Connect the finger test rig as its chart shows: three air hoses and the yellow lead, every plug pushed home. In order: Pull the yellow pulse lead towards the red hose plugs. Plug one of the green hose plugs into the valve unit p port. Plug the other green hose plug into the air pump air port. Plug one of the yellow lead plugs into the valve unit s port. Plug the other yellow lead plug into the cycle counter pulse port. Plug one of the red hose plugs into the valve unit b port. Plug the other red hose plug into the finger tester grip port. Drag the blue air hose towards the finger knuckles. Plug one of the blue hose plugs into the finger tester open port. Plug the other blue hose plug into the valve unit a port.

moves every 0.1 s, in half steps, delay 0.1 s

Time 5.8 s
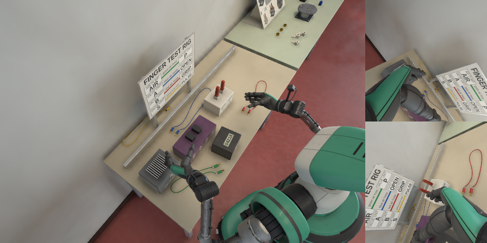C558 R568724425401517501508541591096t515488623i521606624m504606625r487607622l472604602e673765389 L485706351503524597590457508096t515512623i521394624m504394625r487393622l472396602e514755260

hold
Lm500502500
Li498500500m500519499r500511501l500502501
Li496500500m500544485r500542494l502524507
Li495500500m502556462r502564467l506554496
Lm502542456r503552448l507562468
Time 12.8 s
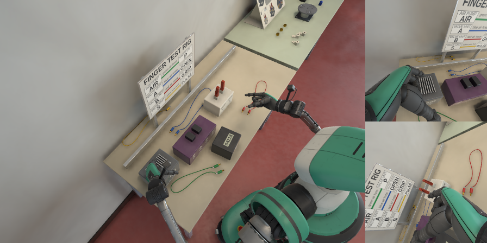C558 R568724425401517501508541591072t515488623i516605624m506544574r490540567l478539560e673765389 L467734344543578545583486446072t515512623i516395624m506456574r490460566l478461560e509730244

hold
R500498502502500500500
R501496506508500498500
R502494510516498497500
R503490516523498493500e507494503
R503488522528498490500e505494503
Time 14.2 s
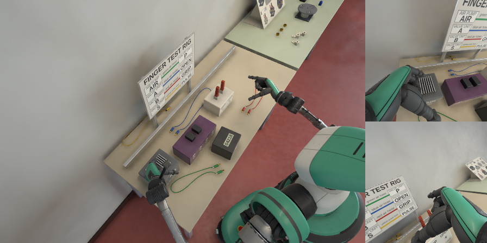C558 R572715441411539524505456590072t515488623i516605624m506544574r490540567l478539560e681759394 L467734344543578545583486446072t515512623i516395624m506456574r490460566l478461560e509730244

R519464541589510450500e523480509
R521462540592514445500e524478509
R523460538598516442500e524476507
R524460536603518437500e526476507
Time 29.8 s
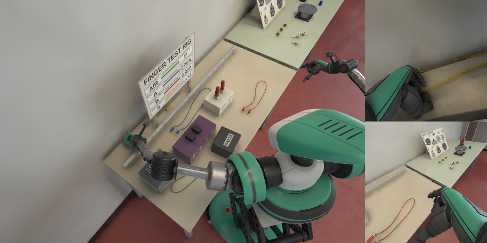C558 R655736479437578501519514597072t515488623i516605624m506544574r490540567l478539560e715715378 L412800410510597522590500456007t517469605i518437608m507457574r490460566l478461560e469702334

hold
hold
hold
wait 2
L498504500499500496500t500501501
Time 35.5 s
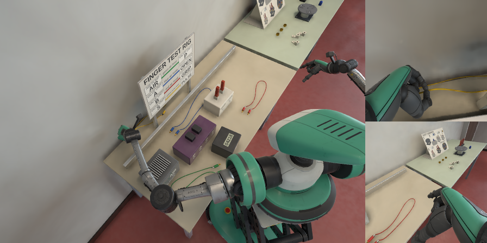C558 R655736479437578501519514597072t515488623i516605624m506544574r490540567l478539560e715715378 L414765406516593534591499459000t518462607i519449608m507455563r490457556l478458551e471724305

L503404487515494495500t501489494i502510494
L503404487513496495500
L503408487513496495500
L504406489513496495500t501488493i502510493
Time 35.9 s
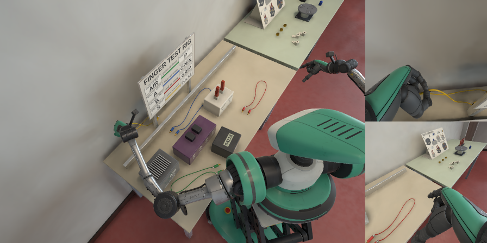C558 R655737479437578501519514597072t515488623i516605624m506544574r490540567l478539560e715715378 L415746404517588544593500463000t518462607i520449608m507455563r490458556l478458551e472727303

L504406491513494495500
L504406491513494495500t500491495i501507495r500499499
L504406491515496495500t500494497i501505497
L504406489515496493500
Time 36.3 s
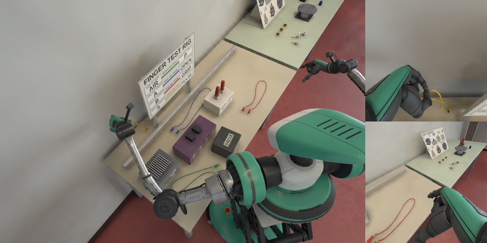C558 R655737479437578501519514597072t515488623i516605624m506544574r490540567l478539560e715715378 L416726403518582554594501467000t519462607i521449608m507455563r490457556l478458551e471724304

L506406489513496493500
L510408488513496495500
L514406489513498495500
L520410487513500495500
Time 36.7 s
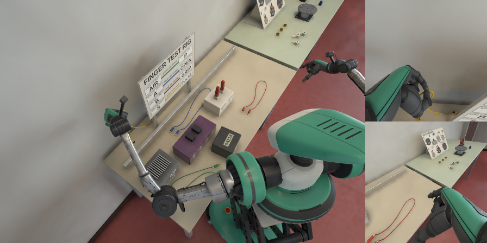C558 R655737479437578501519514597072t515488623i516605624m506544574r490540567l478539560e715715378 L417709401519577561595500470000t518462607i519449608m507455563r490457555l478458551e470721306

L526410486511502495500
L530412485512504497500
L531414485512504497500
L533414484511504495500
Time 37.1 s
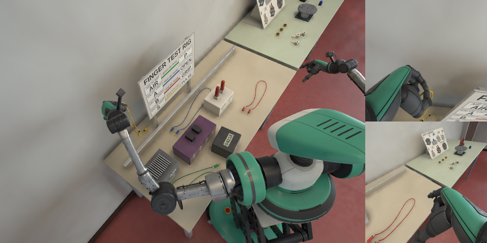C558 R655737479437578501519514597072t515488623i516605624m506544574r490540567l478539560e715715378 L423688399523569568595500469000t518462607i519449608m507455563r490457555l478458551e469714307

L533414484509506496500
L533418484509506496500
L528432488510504498500
L519450492508502498500
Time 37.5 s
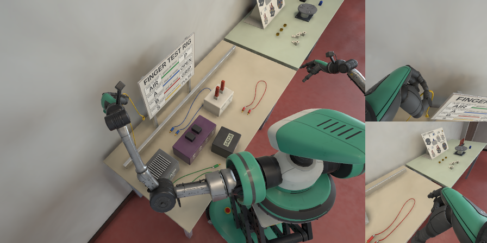C558 R655737479437578501519514597072t515488623i516605624m506544574r490540567l478539560e715715378 L429671396527564572594500466000t518462607i519449608m507455563r490457555l478458551e469706308

L509474494
L503490497
hold
hold
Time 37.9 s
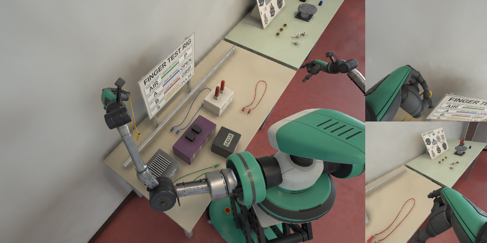C558 R655737479437578501519514597072t515488623i516605624m506544574r490540567l478539560e715715378 L431666395527562574594500465000t518462607i519449608m507455563r490457555l478458551e469705308

hold
hold
hold
L500500500
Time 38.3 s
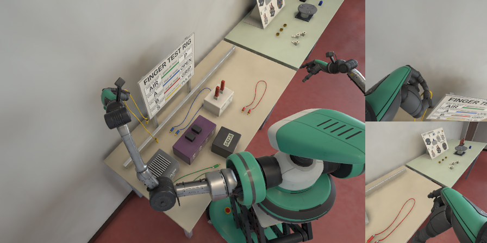C558 R655737479437578501519514597072t515488623i516605624m506544574r490540567l478539560e715715378 L431666395527562574594500465000t518462607i519449608m507455563r490457555l478458551e469705308

hold
hold
hold
hold
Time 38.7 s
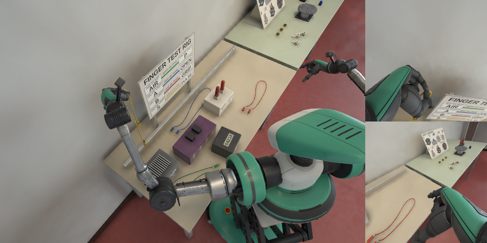C558 R655737479437578501519514597072t515488623i516605624m506544574r490540567l478539560e715715378 L431666395527562574594500465000t518462607i519449608m507455563r490457555l478458551e469705308

hold
hold
hold
hold
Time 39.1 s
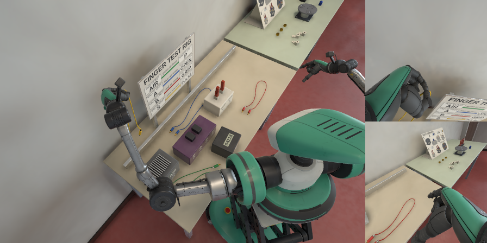C558 R655737479437578501519514597072t515488623i516605624m506544574r490540567l478539560e715715378 L431666395527562574594500465000t518462607i519449608m507455563r490457555l478458551e469705308

hold
hold
hold
hold
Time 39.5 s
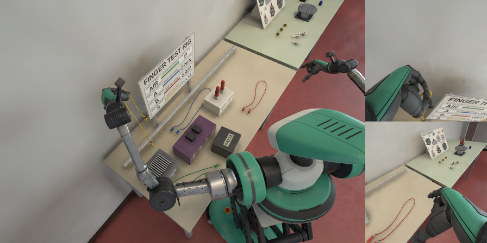C558 R655737479437578501519514597072t515488623i516605624m506544574r490540567l478539560e715715378 L431666395527562574594500465000t518462607i519449608m507455563r490457555l478458551e469705308

hold
hold
hold
hold
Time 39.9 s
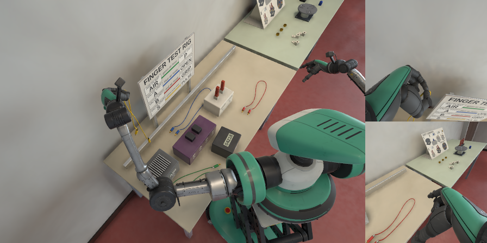C558 R655737479437578501519514597072t515488623i516605624m506544574r490540567l478539560e715715378 L431666395527562574594500465000t518462607i519449608m507455563r490457555l478458551e469705308

hold
hold
hold
hold
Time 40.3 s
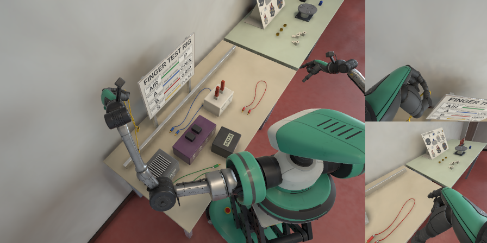C558 R655737479437578501519514597072t515488623i516605624m506544574r490540567l478539560e715715378 L431666395527562574594500465000t518462607i519449608m507455563r490457555l478458551e469705308

hold
hold
hold
hold
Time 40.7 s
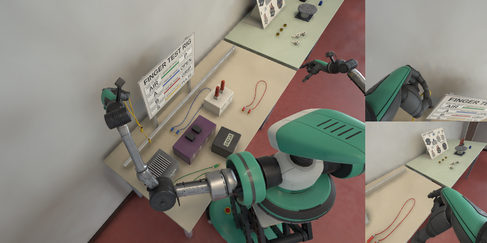C558 R655737479437578501519514597072t515488623i516605624m506544574r490540567l478539560e715715378 L431666395527562574594500465000t518462607i519449608m507455563r490457555l478458551e469705308

hold
hold
hold
hold
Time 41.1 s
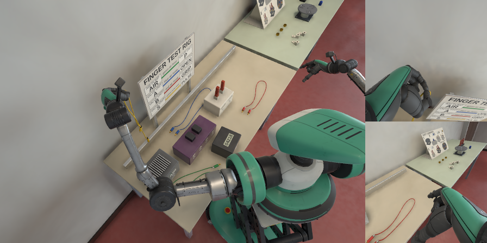C558 R655737479437578501519514597072t515488623i516605624m506544574r490540567l478539560e715715378 L431666395527562574594500465000t518462607i519449608m507455563r490457555l478458551e469705308

hold
hold
hold
hold
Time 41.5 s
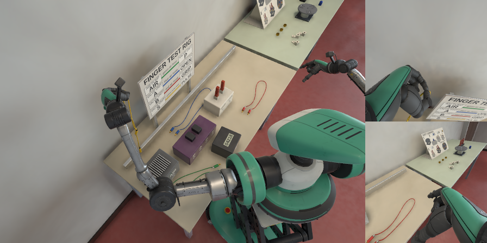C558 R655737479437578501519514597072t515488623i516605624m506544574r490540567l478539560e715715378 L431666395527562574594500465000t518462607i519449608m507455563r490457555l478458551e469705308

hold
hold
hold
hold
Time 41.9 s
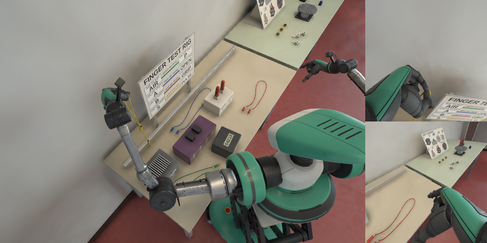C558 R655737479437578501519514597072t515488623i516605624m506544574r490540567l478539560e715715378 L431666395527562574594500465000t518462607i519449608m507455563r490457555l478458551e469705308

hold
hold
hold
hold
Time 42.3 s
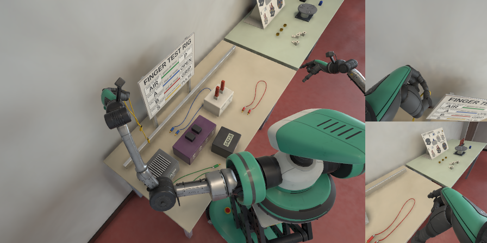C558 R655737479437578501519514597072t515488623i516605624m506544574r490540567l478539560e715715378 L431666395527562574594500465000t518462607i519449608m507455563r490457555l478458551e469705308

hold
hold
hold
hold
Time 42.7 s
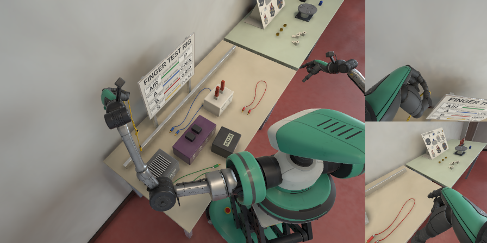C558 R655737479437578501519514597072t515488623i516605624m506544574r490540567l478539560e715715378 L431666395527562574594500465000t518462607i519449608m507455563r490457555l478458551e469705308

hold
hold
hold
hold
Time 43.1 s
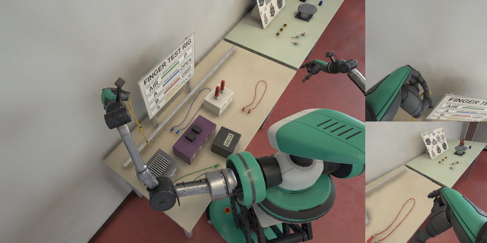C558 R655737479437578501519514597072t515488623i516605624m506544574r490540567l478539560e715715378 L431666395527562574594500465000t518462607i519449608m507455563r490457555l478458551e469705308

hold
hold
hold
hold
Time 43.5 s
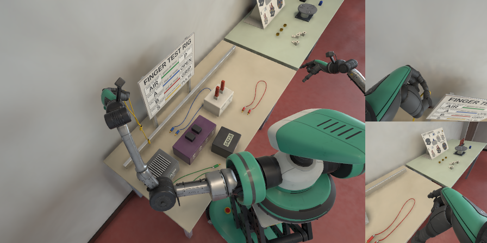C558 R655737479437578501519514597072t515488623i516605624m506544574r490540567l478539560e715715378 L431666395527562574594500465000t518462607i519449608m507455563r490457555l478458551e469705308

hold
hold
hold
hold
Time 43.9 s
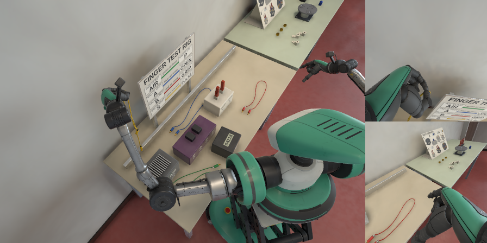C558 R655737479437578501519514597072t515488623i516605624m506544574r490540567l478539560e715715378 L431666395527562574594500465000t518462607i519449608m507455563r490457555l478458551e469705308

hold
hold
hold
hold
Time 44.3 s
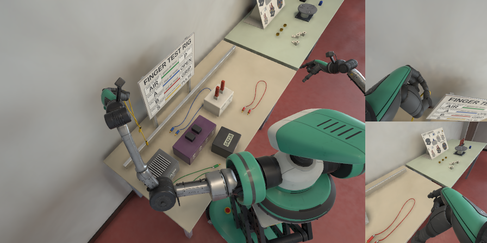C558 R655737479437578501519514597072t515488623i516605624m506544574r490540567l478539560e715715378 L431666395527562574594500465000t518462607i519449608m507455563r490457555l478458551e469705308

hold
hold
L500498498
hold
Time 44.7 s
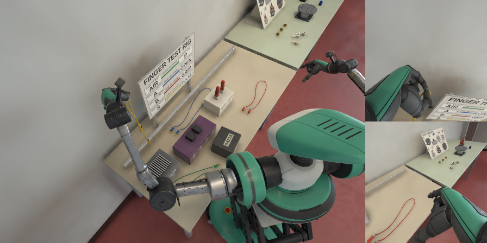C558 R655737479437578501519514597072t515488623i516605624m506544574r490540567l478539560e715715378 L431666395527562574594500465000t518462607i519449608m507455563r490457555l478458551e469705308

L500500498
L500500498e500502502
Le500500502
hold
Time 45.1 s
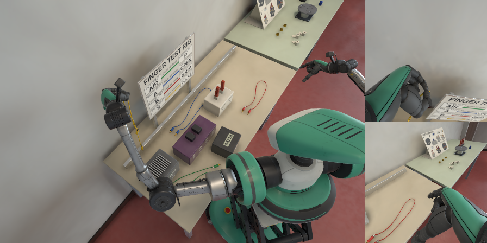C558 R655737479437578501519514597072t515488623i516605624m506544574r490540567l478539560e715716378 L431666395527562574594500465000t518462607i519449608m507455563r490457555l478458551e469705308

Le500498500
L500500498e500500500
L497500497e495516526
Le493524534
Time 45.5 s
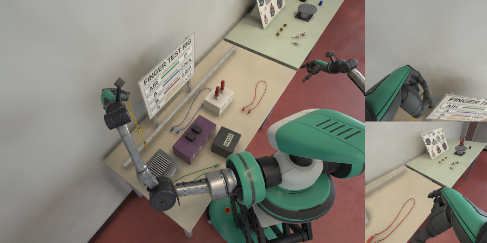C558 R655737479437578501519514597072t515488623i516605624m506544574r490540567l478539560e715715378 L431666395527562574594500465000t518462607i519449608m507455563r490457555l478458551e469705308

L500498502500500500500e492524547
Le492524557
Le493524569
L510492510e496524575
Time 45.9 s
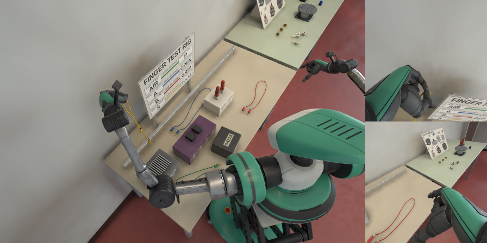C558 R655736479437578501519514597072t515488623i516605624m506544574r490540567l478539560e715715378 L430667394527561574594499466000t518462607i519449608m507455563r490457555l478458551e468709313

Lt500493496i501506496e500518566
L502498498i501505496e502516549
L509488494502502500500i501506496e501500522
L519476492503506497500t500494497i501505497
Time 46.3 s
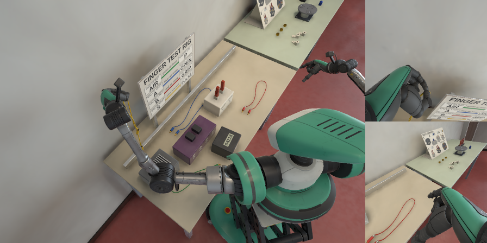C558 R655737479437578501519514597072t515488623i516605624m506544574r490540567l478539560e715715378 L431666395528562574594500465000t518462607i519449608m507455563r490457555l478458551e468713327

L530458489505510497500
L543446489507514496500e498464482
L552440486507516496500
L560438483507518496500t500493496i501506496e500464502
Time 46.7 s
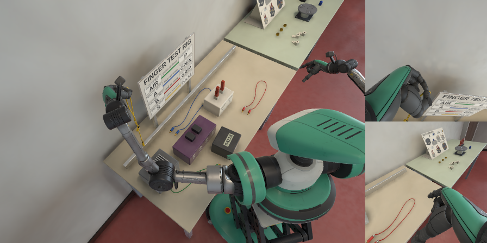C558 R655737479437578501519514597072t515488623i516605624m506544574r490540567l478539560e715715378 L439657394535558574591499458000t518462607i519449608m507455563r490457555l478458551e468706325

Re500498500 L568440483507522496500t501492495i502507495e502466508
Re500502500 L574448482505524497500t501491495i502508495e502470500
L577460479503526497500t501490494i502509494e503474497
L581466478502528500500t500489493i501510493e503476493
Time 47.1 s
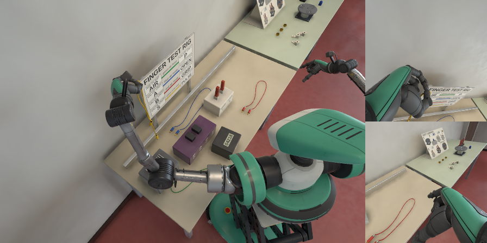C558 R655737479437578501519514597072t515488623i516605624m506544574r490540567l478539560e715715378 L454645390547554570583499445000t518462607i520449608m507455563r490457555l478458551e468700325

L586472479502530500500t501488493e503484493
L588478481500530500500e502484500
L589484485500530500500
L590486492500530500500
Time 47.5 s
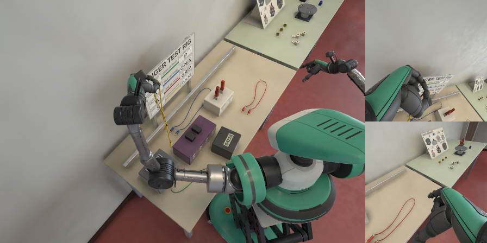C558 R655736479437578501519514597072t515488623i516605624m506544574r490540567l478539560e715715378 L472639385560554559570500429000t518462607i519449608m507455563r490457555l478458551e469697325

L591490503498530500500
L592492510498528502500
L592494519498526502500
L590498525498524500500
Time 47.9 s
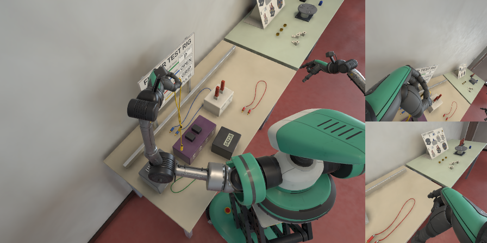C558 R655737479437578501519514597072t515488623i516605624m506544574r490540567l478539560e715715378 L491638386570555546555500417000t518462607i519449608m507455563r490457555l478458551e470695332

L588498530500524500500
L587500532500522502500
L588500536498522502500
L586502538498522502500t501489494i502509494
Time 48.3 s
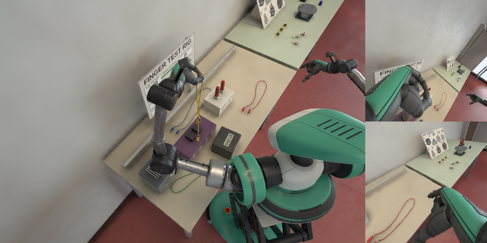C558 R655737479437578501519514597072t515488623i516605624m506544574r490540567l478539560e715715378 L510638392575556534541500409000t518462607i519449608m507455563r490457555l478458551e472694341

L585504543500522500500t501490494
L582506546500520500500t501491495i502508495
L579508550500520500500t500494497i501505497
L577510553500518502500
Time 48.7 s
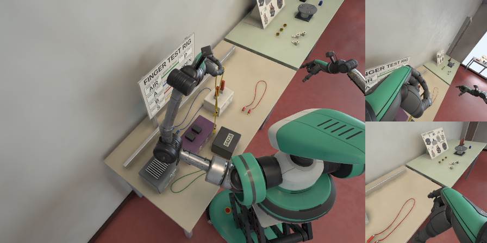C558 R655737479437578501519514597072t515488623i516605624m506544574r490540567l478539560e715715378 L528639400579557521527500404000t518462607i519449608m507455563r490457555l478458551e476692352

L574512557500518502500t500494496
L572514560500518500500t500493496i501506496
L569520563500518500500
L567530561500518502500t500492495i501507495
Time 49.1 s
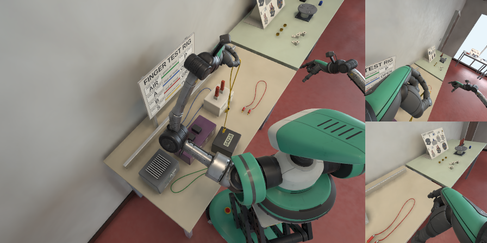C558 R655737479437578501519514597072t515488623i516605624m506544574r490540567l478539560e715715378 L543642412581558510513500401000t518462607i519449608m507455563r490457555l478458551e482693363

L563540554501516504500t501491495i502508495
L558552549501514504500t501490494i502509494
L550564542501514504500t501491495i502508495
L543574536501512504500t500494496i501505496
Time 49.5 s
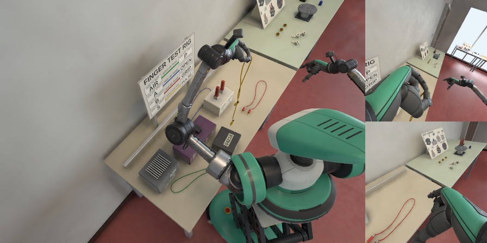C558 R655737479437578501519514597072t515488623i516605624m506544574r490540567l478539560e715715378 L556651422580560501501500400000t518462607i519449608m507455563r490457555l478458551e486698370

L535582529499510506500
L530584524499508506500
L529586522501508506500i501506497
L529586522501508506500
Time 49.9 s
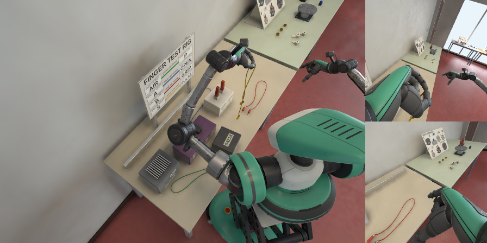C558 R655737479437578501519514597072t515488623i516605624m506544574r490540567l478539560e715715378 L564669428577564495494500400000t518462607i519449608m507455563r490457555l478458551e487708371

L531586522502508508500
L533584521499506506500
L535584521499506506500
L537584521501506506500
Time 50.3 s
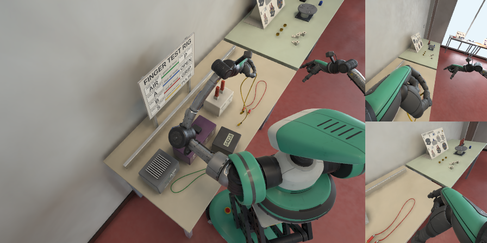C558 R655737479437578501519514597072t515488623i516605624m506544574r490540567l478539560e715715378 L570687432574567491488500401000t518462607i519449608m507455563r490457555l478458551e487716371

L537584521501506506500
L539584518501504506500
L539582518501504506500
L539582518501504506500
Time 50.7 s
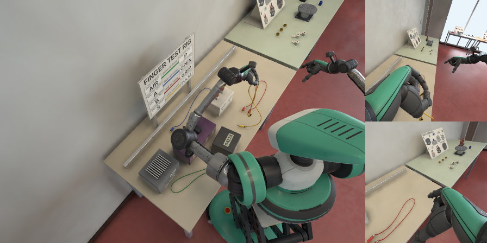C558 R655737479437578501519514597072t515488623i516605624m506544574r490540567l478539560e715715378 L578704436570570489484500401000t518462607i519449608m507455563r490457555l478458551e490724372

L539584520501504506500
L538584522501502506500t500492496i501506496
L536582525501500506500t500494497i501505497
L537580527501500506500t500492496i501506496e516518509
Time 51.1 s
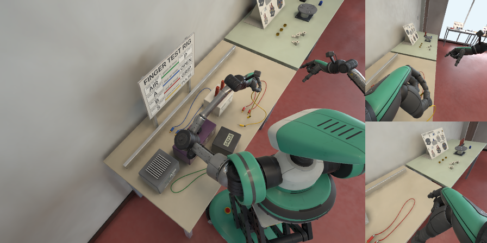C558 R655737479437578501519514597072t515488623i516605624m506544574r490540567l478539560e715715378 L586722440567573487482500402000t518462607i519449608m507455563r490457555l478458551e494730373

L537580529501500506500t501491495i502507495e519516512
L534580534501498506500i502508495
L532580536501496506500t501489494i502509494
L532580536501494506500t501488493i502510493
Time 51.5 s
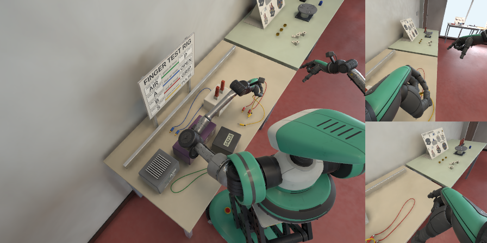C558 R655737479437578501519514597072t515488623i516605624m506544574r490540567l478539560e715715378 L594739446564576488481499402000t518462607i519449608m507455563r490457555l478458551e499734376

L533580538501494506500
L533578538502494508500
L533578540502494508500
L533578540501494506500
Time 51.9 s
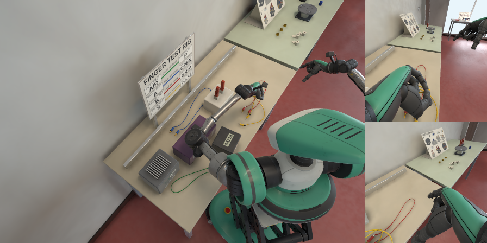C558 R655737479437578501519514597072t515488623i516605624m506544574r490540567l478539560e715715378 L600756454560579490485499401000t518462607i520449608m507455563r490457555l478458551e506738379

L533578538501494506500
L531578538501494506500
L531578540501494506500
L531578538502494508500
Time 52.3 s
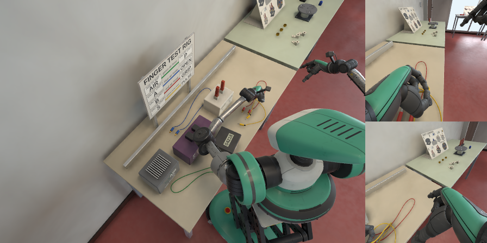C558 R655737479437578501519514597072t515488623i516605624m506544574r490540567l478539560e715715378 L607770461557581492487499401000t518462607i520449608m507455563r490457555l478458551e514741382

L529572537503494505500
L525562531503494505500
L518546525
L512530516500496502500
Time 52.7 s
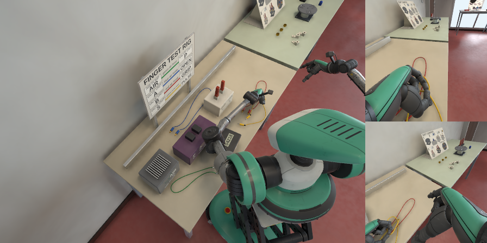C558 R655737479437578501519514597072t515488623i516605624m506544574r490540567l478539560e715715378 L613787469554584495490500400000t518462607i520449608m507455563r490457555l478458551e527744385

L504516509
L503504503t500491495i501508495
Lt500494497i501505497
hold
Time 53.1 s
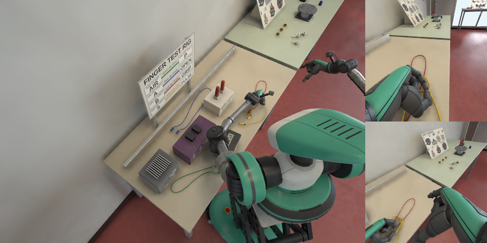C558 R655737479437578501519514597072t515488623i516605624m506544574r490540567l478539560e715715378 L614790470553584495492500400000t518462607i520449608m507455563r490457555l478458551e529744385

hold
Lt499494496
hold
Lt499497499i499502499m500500501r500501501l500501501
